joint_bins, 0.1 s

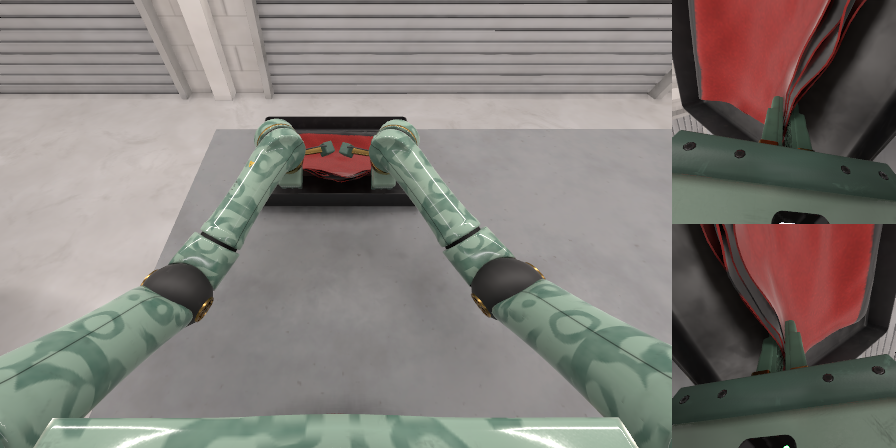R joints 51 4 -34 75 36 -93 -31, 665 -104 836, 56 1 -83, 83 1 56, 5. L joints 49 0 -29 75 31 -94 -34, 666 99 839, 57 0 -82, -82 0 -57, 5. Torso joints 287. Base. Head 0 54. Camera 160 0 1312, 58 0 -81, 0 -100 0

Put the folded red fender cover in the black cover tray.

128 128 128 128 128 128 128 1 128 128 128 128 128 128 128 0 128 128 128 128 128 128
